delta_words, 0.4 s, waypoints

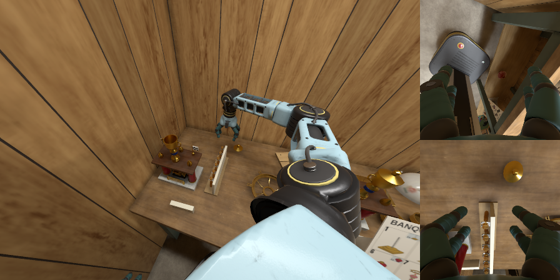R 93 524 561, 0 100 -1, 96 0 -30, 68, tips 18 -42 131, 19 42 131, -19 42 131, -19 -42 131. L -254 666 -56, 21 92 33, 4 -35 94, 112, tips 19 66 131, 19 -66 131, -19 -66 131, -19 66 131. Base. Head -42 45. Camera 1454, 0 71 71, 100 0 0

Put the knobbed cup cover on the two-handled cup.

R right 81 down 93 away 33 cw 16 open 1t501500500i500500500m500500500r500500500 L right 0 tipaway 0 B500500500
